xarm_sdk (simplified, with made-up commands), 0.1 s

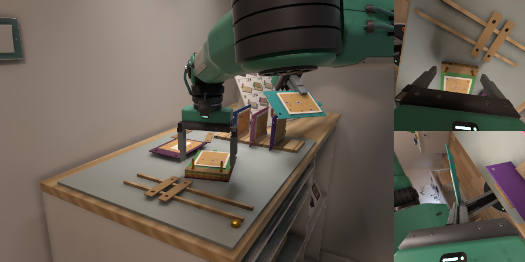R 394 60 182, -70 48 -53, 46 -27 -85, 4. L 494 378 61, 0 -1 -100, 93 37 0, 110. Base. Camera 94 936 335, 59 -76 -29, -79 -61 0
right.set_servo_cartesian([394.5, 60.5, 182.3, -122.2, -1.5, 56.8])
right.set_gripper_position(29)
left.set_servo_cartesian([494.1, 378.5, 61.4, -179.8, 0.3, 112.0])
left.set_gripper_position(850)
base.move(0.0, 0.0, 0.0)

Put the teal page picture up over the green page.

right.set_servo_cartesian([395.4, 69.0, 186.1, -114.9, -1.5, 52.1])
right.set_gripper_position(0)
left.set_servo_cartesian([493.1, 374.0, 109.2, -179.7, 0.4, 104.0])
base.move(0.0, -0.2, 0.0)
